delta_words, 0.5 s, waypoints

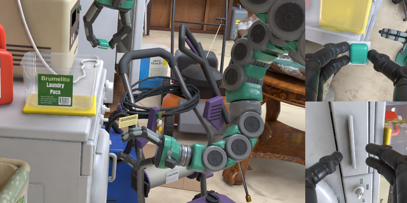R -23 576 1216, -99 -14 -9, 14 -99 1, 34, tips 0 -29 145, 12 22 146, -12 22 146. L -96 283 1172, -21 97 14, 95 17 25, 25, tips 0 25 146, 12 -18 147, -12 -17 146. Camera 1379, 3 34 94, 100 -9 0

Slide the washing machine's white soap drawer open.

R left 55 near 2 close 2t500503501i500502501m500501500 L right 0 close 15t500496499i500505498m500503499
